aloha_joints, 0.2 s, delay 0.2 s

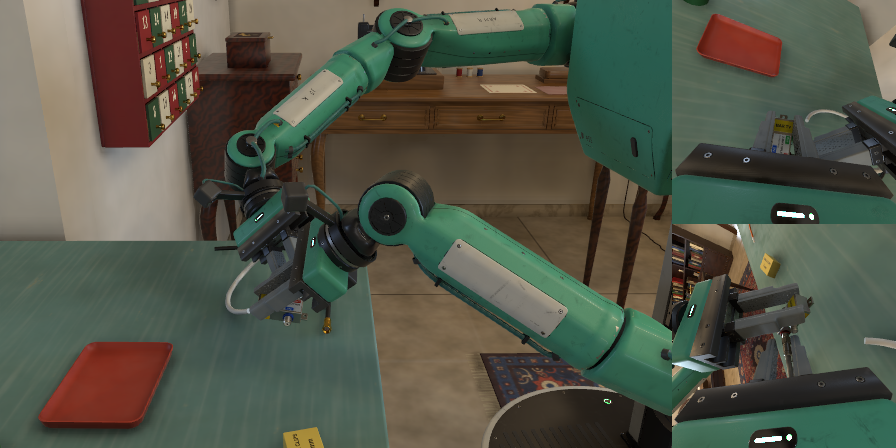R joints 92 -11 -128 40 4 57 -38, 688 233 73, -26 78 -57, 66 -29 -70, 19. L joints 33 35 -23 103 -139 68 24, 732 264 77, 70 -28 -65, -18 -96 22, 24. Torso joints 570. Camera 730 940 453, -12 -92 -38, -99 13 0
[0.578, 0.608, -0.393, 1.798, -2.430, 1.187, 0.424, 0.22, 1.608, -0.191, -2.234, 0.698, 0.068, 0.996, -0.670, 0.17, 0.570]

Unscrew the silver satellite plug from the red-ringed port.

[0.578, 0.609, -0.393, 1.798, -2.430, 1.187, 0.424, 0.00, 1.608, -0.192, -2.233, 0.698, 0.068, 0.994, -0.670, 0.00, 0.570]
